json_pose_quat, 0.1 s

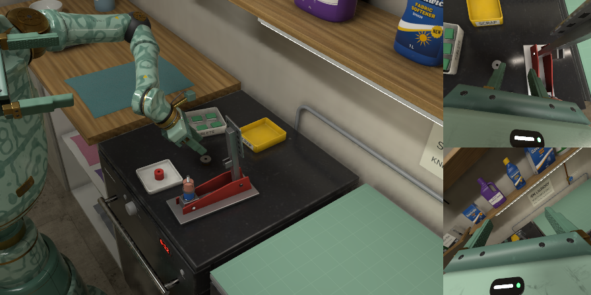R 427 -109 608, 73 68 -8, 62 -70 -37, 110. L 462 346 131, 52 35 -78, 55 -84 -1, 48. Base. Camera 878 -618 973, -26 73 -63, 94 35 1
{"right": {"position": [0.427, -0.109, 0.608], "rotation": [0.365, -0.721, -0.137, -0.573], "gripper": 0.110}, "left": {"position": [0.462, 0.346, 0.131], "rotation": [0.101, -0.905, -0.268, -0.315], "gripper": 0.048}, "base": [0.000, 0.000, 0.000]}

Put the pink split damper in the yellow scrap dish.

{"left": {"position": [0.469, 0.298, 0.147], "rotation": [0.089, -0.912, -0.227, -0.330]}}
